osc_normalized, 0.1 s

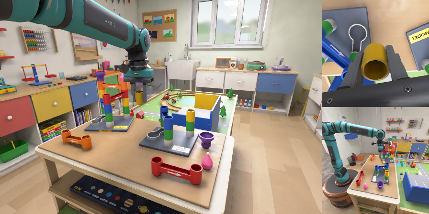R 606 273 951, 0 1 -100, -54 84 1, 34. Camera 221 -291 1151, 63 71 -33, 75 -67 -2

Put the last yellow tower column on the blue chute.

[0.124, -0.034, 0.001, 0.000, 0.006, 0.095, 0.56]
